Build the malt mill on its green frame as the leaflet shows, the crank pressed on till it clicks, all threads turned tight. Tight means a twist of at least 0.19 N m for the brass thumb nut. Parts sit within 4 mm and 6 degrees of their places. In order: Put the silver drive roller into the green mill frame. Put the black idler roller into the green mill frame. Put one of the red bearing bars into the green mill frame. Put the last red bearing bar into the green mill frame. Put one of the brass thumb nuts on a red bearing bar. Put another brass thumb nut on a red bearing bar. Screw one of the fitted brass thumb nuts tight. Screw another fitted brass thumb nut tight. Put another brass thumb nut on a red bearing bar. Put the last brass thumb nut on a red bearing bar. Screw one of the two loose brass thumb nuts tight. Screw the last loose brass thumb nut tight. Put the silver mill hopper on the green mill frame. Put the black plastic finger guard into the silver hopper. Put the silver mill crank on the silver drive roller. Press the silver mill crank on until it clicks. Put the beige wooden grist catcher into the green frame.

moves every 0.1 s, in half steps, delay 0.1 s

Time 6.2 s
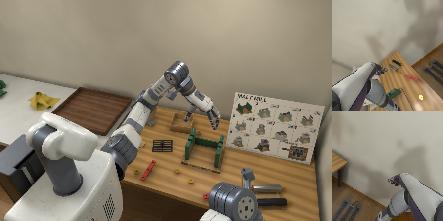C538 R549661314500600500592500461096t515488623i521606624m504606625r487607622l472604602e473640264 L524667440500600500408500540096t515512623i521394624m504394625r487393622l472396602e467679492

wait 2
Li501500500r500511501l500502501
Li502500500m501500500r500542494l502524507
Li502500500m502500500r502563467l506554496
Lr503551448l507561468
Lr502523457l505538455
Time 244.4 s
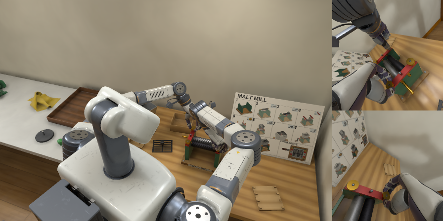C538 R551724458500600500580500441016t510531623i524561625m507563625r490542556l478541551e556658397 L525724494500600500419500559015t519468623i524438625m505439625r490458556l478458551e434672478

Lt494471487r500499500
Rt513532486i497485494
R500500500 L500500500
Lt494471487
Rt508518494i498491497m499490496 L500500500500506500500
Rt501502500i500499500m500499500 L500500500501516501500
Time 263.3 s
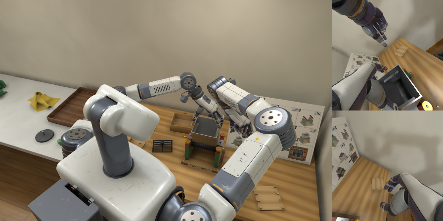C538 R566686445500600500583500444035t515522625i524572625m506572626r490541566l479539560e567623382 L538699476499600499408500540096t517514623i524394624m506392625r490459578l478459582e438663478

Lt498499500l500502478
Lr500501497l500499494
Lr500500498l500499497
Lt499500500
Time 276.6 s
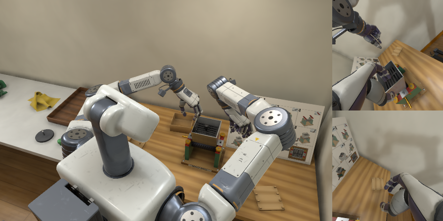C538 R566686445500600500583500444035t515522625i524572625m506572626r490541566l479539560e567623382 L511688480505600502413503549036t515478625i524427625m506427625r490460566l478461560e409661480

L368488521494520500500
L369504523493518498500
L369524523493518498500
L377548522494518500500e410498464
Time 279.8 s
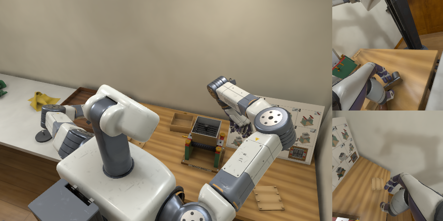C538 R566686445500600500583500444035t515522625i524572625m506572626r490541566l479539560e567623382 L422755494505599488441512580026t515474624i524433625m506432625r490460566l478461560e370672462

Lt500495500i500504500m500505500
hold
Lt500495500i500504500m500505500
Lt500496500i500504500m500505500
Lt500496500i500504500m500505500
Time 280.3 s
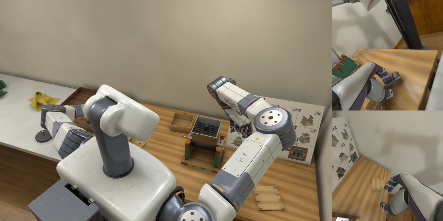C538 R566686445500600500583500444035t515522625i524572625m506572626r490541566l479539560e567623382 L422755494505599488441512580016t515469624i524437625m506438625r490460566l478461560e370672462

Lt500496500i500505500m500505500
Lt500496500i500505500m500505500
Lt500495500i500505500m500505500
Lt500495500i500505500m500505500
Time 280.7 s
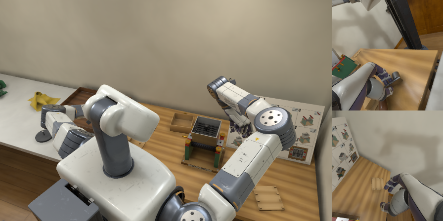C538 R567686445500600500583500444035t515522625i524572625m506572626r490541566l479539560e567623382 L422755494505599488441512580006t515464625i524443625m506444626r490460566l478461560e370672462

Lt500500499i500505500m500500499
Lt500493498i499503499m500504498
Lt502478492i498509496m499510495r500500498l501499498
Lt504465483i496514492m499516491r500500497
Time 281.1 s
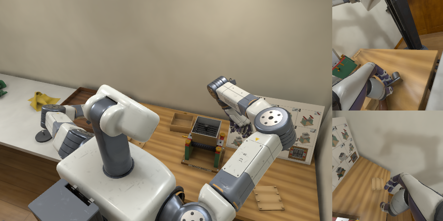C538 R567686445500600500583500444035t515522625i524572625m506572626r490541566l479539560e567623382 L422755494505599488441512580003t515463625i524446626m506445625r490460566l478461559e370672462

Lt505463480i496517492m499518490l501500497
Li496518491m499519489r500500497l500500498
Lr500500497l500500498
Lt505465481r500500497l500500498
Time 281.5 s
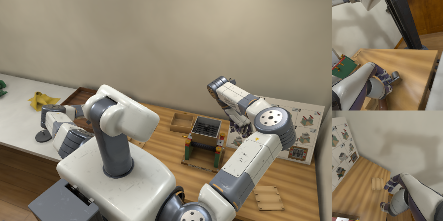C538 R567686445500600500583500444035t515522625i524572625m506572626r490541566l479539560e567623382 L422755494505599488441512580000t515460624i523445625m506446625r490460562l479460556e370672462

Lr500500497l501499498
hold
L500496500i498519491r500499497l500499498
L500480500
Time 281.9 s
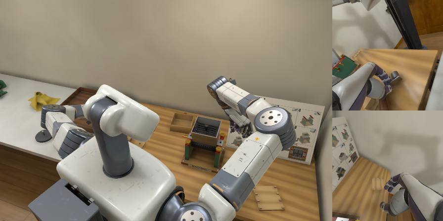C538 R567686445500600500583500444035t515522625i524572625m506572626r490541566l479539560e567623382 L422755494505599488441512580000t515460624i521445625m507446625r490460559l479460554e370672462

L500458500
L504436501r499499499l500499498
L516424502500498500500
L556436507500488500500
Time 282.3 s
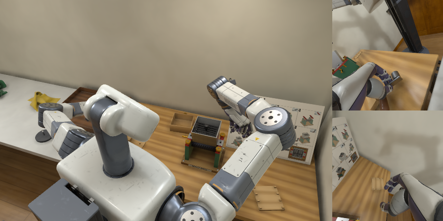C538 R566686445500600500583500444035t515522625i524572625m506572626r490541566l479539560e567623382 L422745494505599488441512580000t516461624i524446625m507446625r490459557l478459552e367667461

L599458510501480499500i495518492r500499499
L630472511500474497500e542518526
L634476512500472497500e548516529
L640480513500472497500t504463480i492512494r500499499
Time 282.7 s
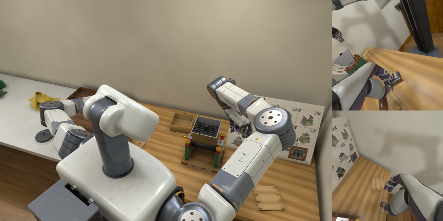C538 R567686445500600500583500444035t515522625i524572625m506572626r490541566l479539560e567623382 L443737496507599489430513570000t516462624i528449624m508446626r490458556l478458551e374669466

L637484513500472497500
L634488512500472497500
L626490512503474497500t506464480i496517492
L616494511503476497500
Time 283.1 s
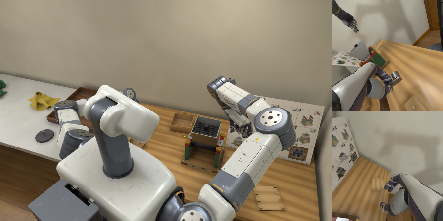C538 R566686445500600500583500444035t515522625i524572625m506572626r490541566l479539560e567623382 L471734499510599491418514555000t515461624i522446625m507447625r490457556l478458551e388675471

L604496511503478497500e562512518
L590500510501482499500t504463480i493514493e559508515
L579500507501484499500e554508512
L564502505501486499500e542506509
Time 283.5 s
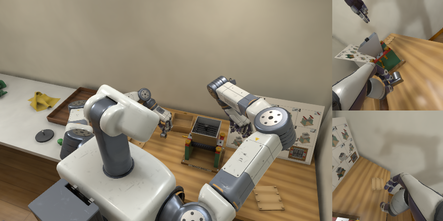C538 R567686445500600500583500444035t515522625i524572625m506572626r490541566l479539560e567623382 L492733501512599493411514543000t516462624i526448625m507446625r490457556l478458551e400677475

L552500505501490499500
L538498505501492499500
L527498502501494499500
L513500502
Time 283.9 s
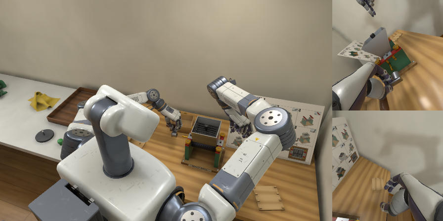C538 R567686445500600500583500444035t515522625i524572625m506572626r490541566l479539560e567623382 L502733502514599494408515536000t515462624i525447625m507446625r490457556l478458551e406678476

hold
hold
hold
L503500497503498506500
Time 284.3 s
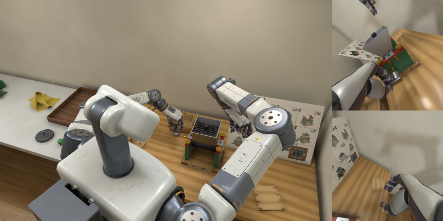C538 R566686445500600500583500444035t515522625i524572625m506572626r490541566l479539560e567623382 L503733502514599495408515536000t515462624i525447625m507446625r490457556l478458551e406678476

L507500496504496513500t506463479i495516492
L510498496507494516500
L511498497507494516500
L509500497505494514500
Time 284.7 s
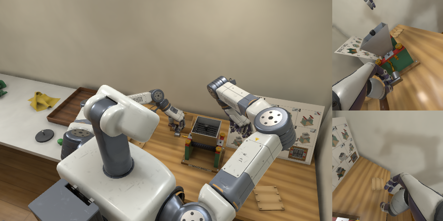C538 R567686445500600500583500444035t515522625i524572625m506572626r490541566l479539560e567623382 L505734502504600499406504533000t516461624i525447625m507446625r490457556l478458551e409675477

L507500499505494511500
hold
hold
L500498500
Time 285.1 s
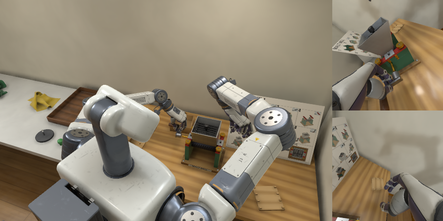C538 R566686445500600500583500444035t515522625i524572625m506572626r490541566l479539560e567623382 L505734502499600501405499530000t516461624i525447625m507446625r490457556l478458551e411674478

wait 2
L501498499
L503500497499502499500
L504500496499504499500
L504500496500504497500
L506498497500502497500
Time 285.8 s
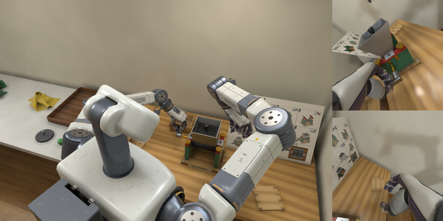C538 R566686445500600500583500444035t515522625i524572625m506572626r490541566l479539560e567623382 L506734501500600501405500532000t516461624i525447625m507446625r490457556l478458551e411675477

L507500499
L509498497
L510498496
L511498495
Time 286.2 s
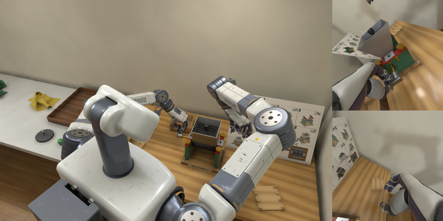C538 R567686445500600500583500444035t515522625i524572625m506572626r490541566l479539560e567623382 L508734501501600500405501532000t516461624i525447625m507446625r490457556l478458551e412675477

L510500496
L509500497499500499500
L504498499499500496500
L503498497
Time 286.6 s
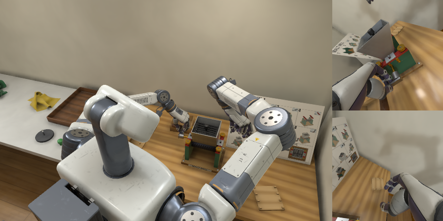C538 R567686445500600500583500444035t515522625i524572625m506572626r490541566l479539560e567623382 L510734500502600500405502532000t516461624i525447625m507446625r490457556l478458551e414676477

L501498499499500496500
L504500499
L504500499499500496500
L504500499499500496500
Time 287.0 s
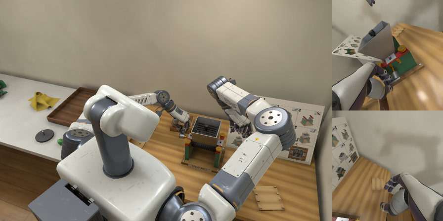C538 R566686445500600500583500444035t515522625i524572625m506572626r490541566l479539560e567623382 L510734500504600499405504532000t516461624i525447625m507446625r490457556l478458551e413676477

L501498499499500496500
hold
L500498500
hold
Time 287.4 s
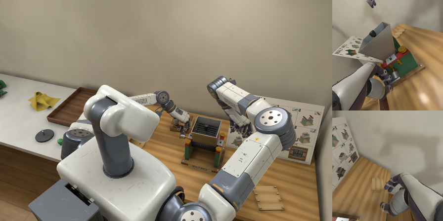C538 R567686445500600500583500444035t515522625i524572625m506572626r490541566l479539560e567623382 L511734499507600498406507532000t516461624i525447625m507446625r490457556l478458551e413677477

hold
L500498500497500491500
L497498500493500481500
L496500501489500472500
L496500501488500464500
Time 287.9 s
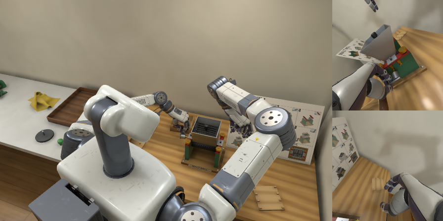C538 R567686445500600500583500444035t515522625i524572625m506572626r490541566l479539560e567623382 L511734499518598494407519532000t516461624i525447625m507446625r490457556l478458551e410680475

L496502501485500459500e474542478
L496502501485500456500t507464480
L496502501485500459500
L497502500487500460500t506465481m497521487
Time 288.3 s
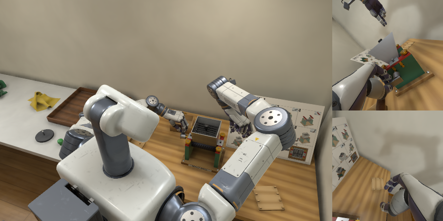C538 R566686445500600500583500444035t515522625i524572625m506572626r490541566l479539560e567623382 L511734499546588485417548529000t516460624i525445625m508445626r490457556l478458551e405690470

L499502499488500464500
L499502499489500472500
L501500499492500477500t507467482i494520491m498522486
L501500499493500484500
